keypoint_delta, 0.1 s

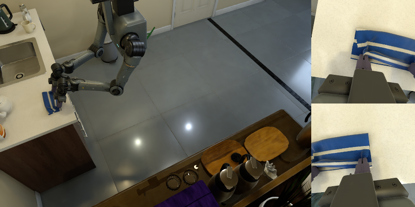R -764 1345 1101, -37 90 -21, -48 1 88, 2. L -687 1346 959, -37 91 -21, -48 1 88, 2. Base. Camera 2276, 1 81 59, 100 -2 0

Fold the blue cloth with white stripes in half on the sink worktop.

R500502500497500506501499498 L501501500502501495498501503 B500500500
